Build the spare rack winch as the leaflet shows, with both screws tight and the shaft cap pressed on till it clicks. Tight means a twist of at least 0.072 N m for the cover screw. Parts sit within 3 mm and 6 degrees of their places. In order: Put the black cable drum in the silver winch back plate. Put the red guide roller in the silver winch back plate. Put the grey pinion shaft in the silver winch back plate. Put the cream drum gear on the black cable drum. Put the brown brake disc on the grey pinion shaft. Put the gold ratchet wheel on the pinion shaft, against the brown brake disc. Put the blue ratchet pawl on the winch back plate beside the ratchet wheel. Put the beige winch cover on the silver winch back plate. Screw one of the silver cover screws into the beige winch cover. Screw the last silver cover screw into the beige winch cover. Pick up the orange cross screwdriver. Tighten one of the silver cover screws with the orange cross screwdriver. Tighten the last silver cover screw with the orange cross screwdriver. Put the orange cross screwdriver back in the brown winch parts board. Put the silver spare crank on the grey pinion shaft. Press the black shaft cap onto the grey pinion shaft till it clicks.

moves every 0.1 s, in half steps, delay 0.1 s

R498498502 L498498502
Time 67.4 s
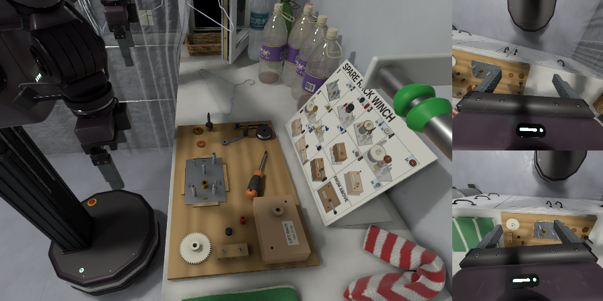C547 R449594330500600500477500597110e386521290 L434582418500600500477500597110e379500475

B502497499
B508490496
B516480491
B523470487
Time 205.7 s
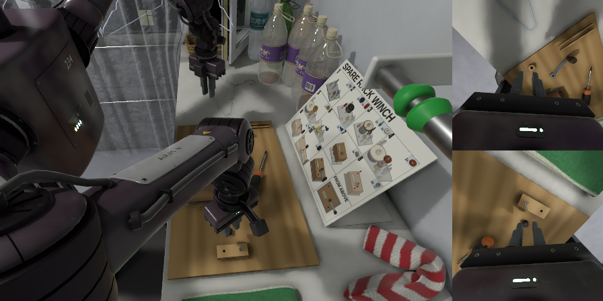C547 R504644318500600500426500432020e469542261 L486623432500600500582500442019e428531474

R524506464500444500500e498510491
R515502477498464500500e501514494
R506500489500482498500e501514496
R501500496500494498500e502508500
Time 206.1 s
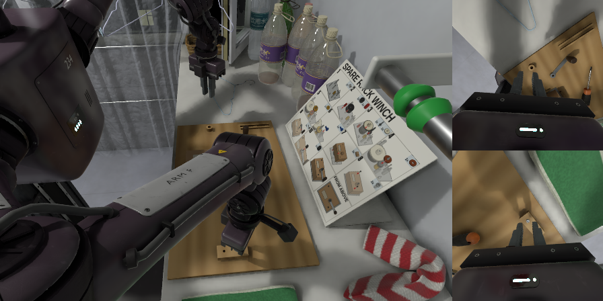C547 R509645311500600500455500410020e468545257 L486623432500600500582500442019e428531474

hold
hold
R498498500500500500500
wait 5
R498500502
hold
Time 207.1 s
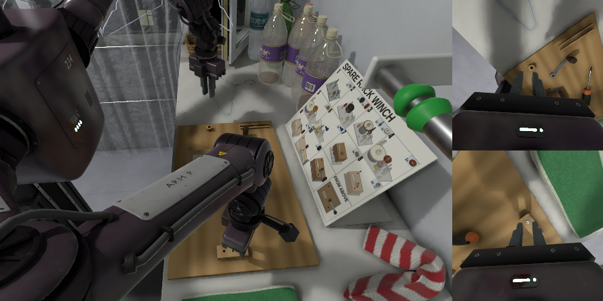C547 R510645310500600500457500410020e467545257 L486623432500600500582500442019e428531474

R498498502
hold
hold
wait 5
R498506500
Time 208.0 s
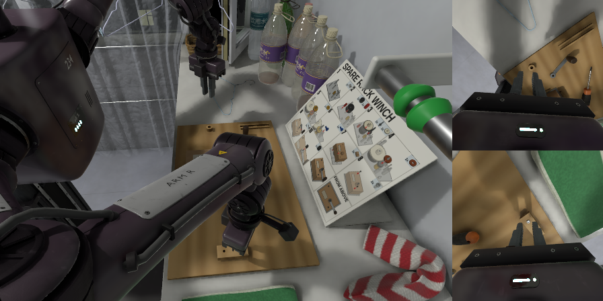C547 R510645311500600500457500410020e467545257 L486623432500600500582500442019e428531474

R497516497
R497524497
R497528497
R498522500
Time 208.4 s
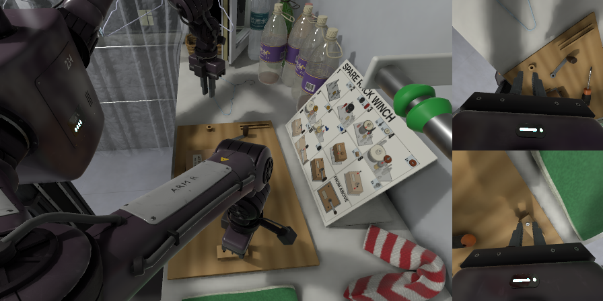C547 R509649311500600500457500410020e468547257 L486623432500600500582500442019e428531474

R498512500
hold
R498498500500500500480
hold
hold
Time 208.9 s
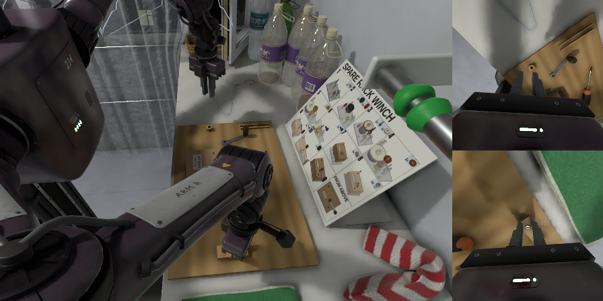C547 R509651311500600500457500410020e469549258 L486623432500600500582500442019e428531474

hold
hold
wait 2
R498492500
R498482500
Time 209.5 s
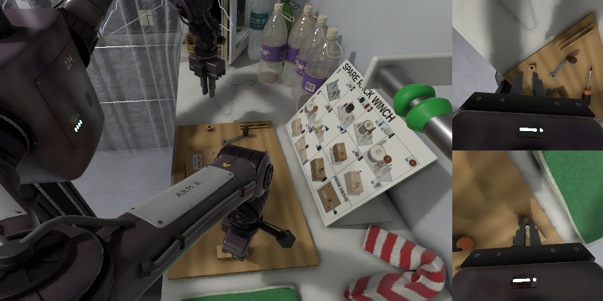C547 R509651311500600500457500410008e469549258 L486623432500600500582500442019e428531474

R496458499
R496436501500498500500
R495428511500486500500
R491432525500470500500e498462518
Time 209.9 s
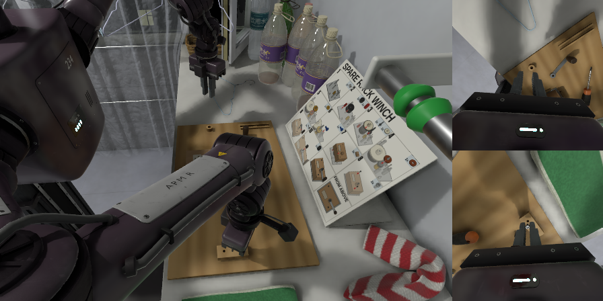C547 R509643311500600500457500410008e467545256 L486623432500600500582500442019e428531474

R487450542500448500500
R483470558500430500500
R483486568500418500500
R481496569500412500500e524478557
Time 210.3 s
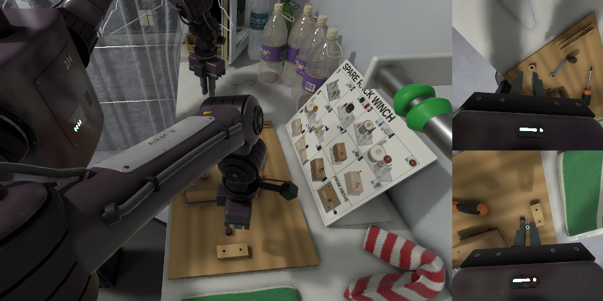C547 R507632320500600500494500400008e467538261 L486623432500600500582500442019e428531474

R478500571500410500500
R478498571500410500500
R478498571500410500500
R480498571502412500500
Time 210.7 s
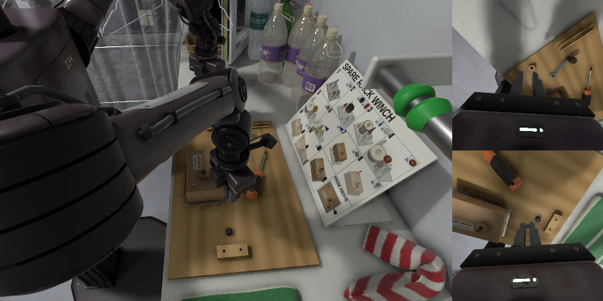C547 R503631336500600499559499419008e472533274 L486623432500600500582500442019e428531474

R480500571502412500500e511482570
R480500571500410500500
R481500569500410498500
R480500571502410500500
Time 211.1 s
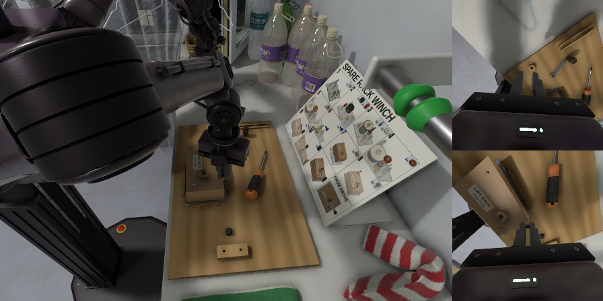C547 R499631352500600499597500476008e475529289 L486623432500600500582500442019e428531474

R479506569502412500500
R481512569502412500500
R481516568500414500500
R482516564500418500500e488494575
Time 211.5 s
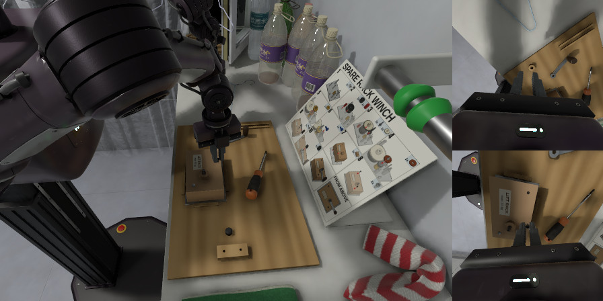C547 R495633368500600500590500543008e475527304 L486623432500600500582500442019e428531474

R483514550502432498500
R488510536502450498500
R491506521500470500500
R496502509500486500500
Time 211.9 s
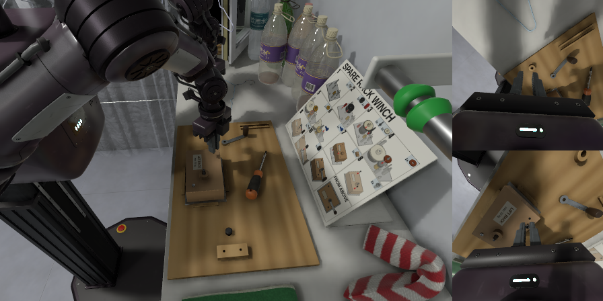C547 R491637380500600500556500583008e472526317 L486623432500600500582500442019e428531474

hold
hold
R498498498500500500500
hold
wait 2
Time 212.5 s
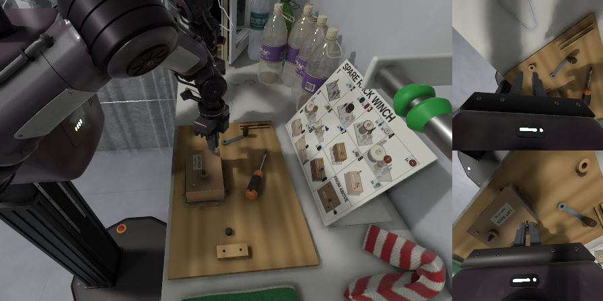C547 R491637382500600500551500586008e472526319 L486623432500600500582500442019e428531474

hold
hold
hold
R497498495
hold
hold
R498500498
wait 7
R498502498
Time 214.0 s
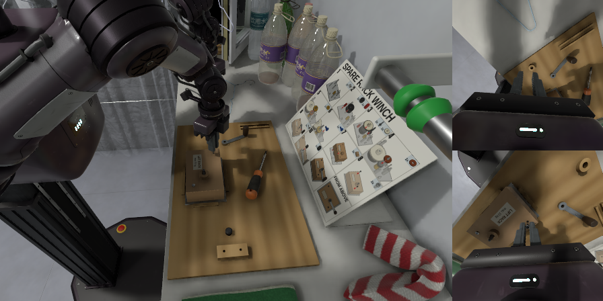C547 R491637382500600500551500586008e472526319 L486623432500600500582500442019e428531474

R498506498
R496508499
R496508499
R498508498
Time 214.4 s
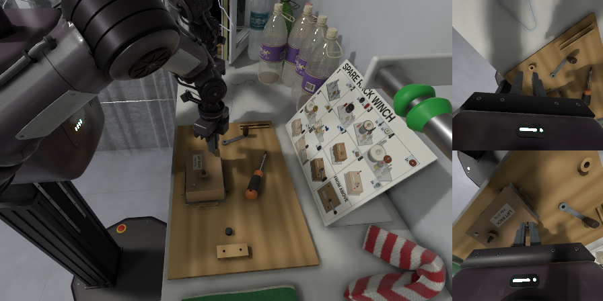C547 R491639382500600500551500586008e472527319 L486623432500600500582500442019e428531474

R498510498
R498510498
R498508498
R497504497
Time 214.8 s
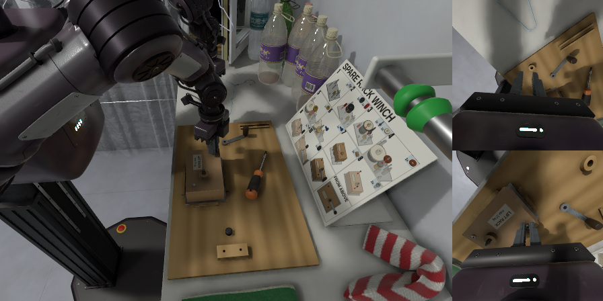C547 R491641382500600500551500586008e473528320 L486623432500600500582500442019e428531474

R497502497
hold
hold
hold
R498500498500512500500
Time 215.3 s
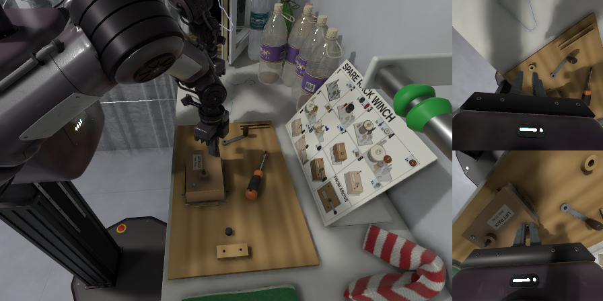C547 R491642382500600500551500586008e473529320 L486623432500600500582500442019e428531474

R498500498500532500500
R498500498500564500500
R498500498502594500500
R498500498502608500500
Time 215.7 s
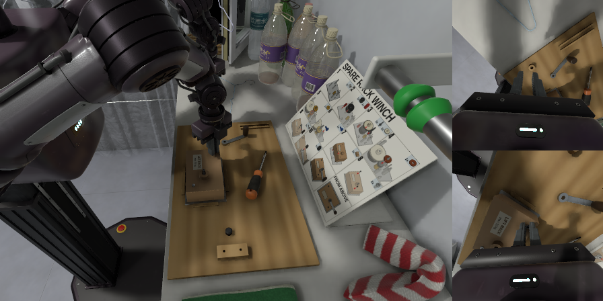C547 R491642382500600500578500562008e475531319 L486623432500600500582500442019e428531474

R498500498500614500500
R498500498500616500500
R498500498500616500500
R497502497500616500500
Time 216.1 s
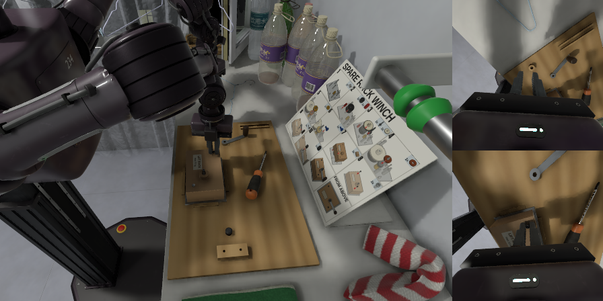C547 R491642382500600500598500480008e479539315 L486623432500600500582500442019e428531474

R497502497500616500500e512532492
R497502497502616500500
R497502497502614500500e507522497
R497502497500614502500e502508500
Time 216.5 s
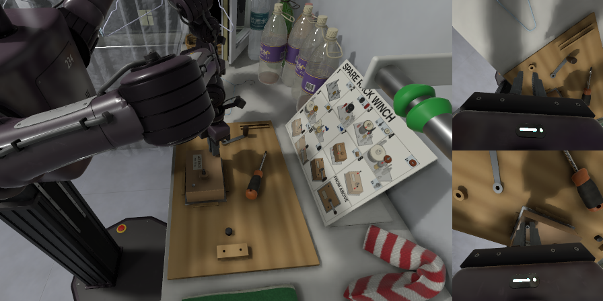C547 R491642382500600500545500411008e482546312 L486623432500600500582500442019e428531474

R497502497500616502500e499500506
R497502497500616500500e501506504
R497502497500614500500e501504504
R497502497500616500500e499500504
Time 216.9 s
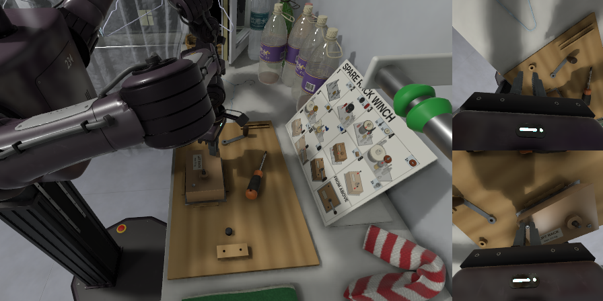C547 R491642382500600500459500409008e482547312 L486623432500600500581500442019e428531474

R497502497500616500500e499502504
R497502497500616500500e499500504
R497502497500614502500e502506502
R497502497500614502500e501504504
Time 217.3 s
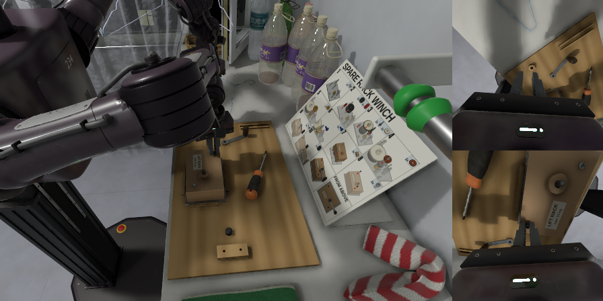C547 R491642382500600500403500475008e482547312 L486623432500600500582500442019e428531474

R497502497500616500500e501506504
R497502497500612500500e499500504
R497502497500604500514
R497502497500576500507
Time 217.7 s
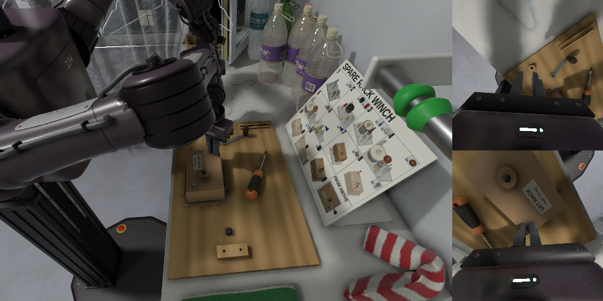C547 R491642382500600500418500558008e482547312 L486623432500600500582500442019e429531474

R498502498500542500500
R498502498500510500500
R498502498502482500500
R498498500502446500500e494480507
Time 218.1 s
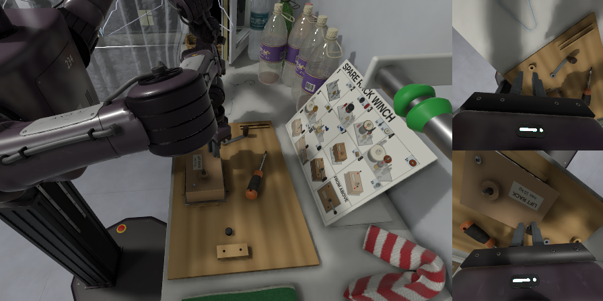C547 R491642382500600500435500576015e483550312 L486623432500600500582500442019e428531474

R498496498500416500500
R496498499500396500500
R496500499500388500500e489470514
R498498498500384500500
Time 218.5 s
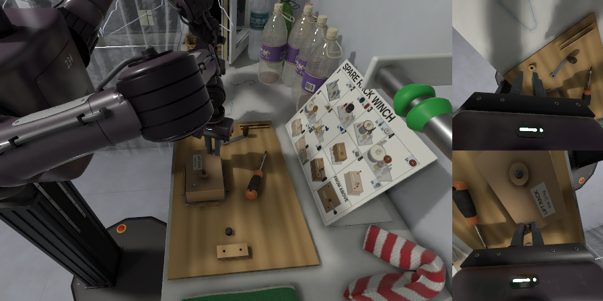C547 R491642382500600500402500519015e482545313 L486623432500600500582500442019e428531474

R498496498500384500500
R498498498500384498500e484468517
R498500498500384498500
R498498498500386500500e480468518
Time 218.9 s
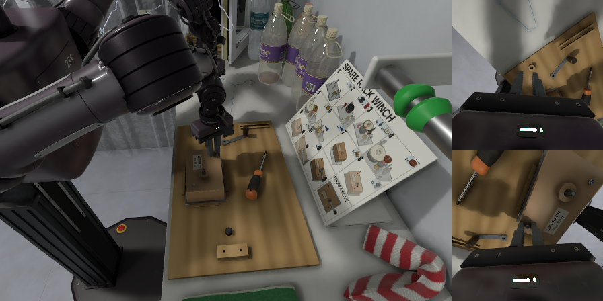C547 R491642382500600500424500435015e478537316 L486623432500600500582500442019e429531474

R498498498500386500500
R498498498502384500500
R498498500502384500500e476470524
R498498498500384500500e481478520
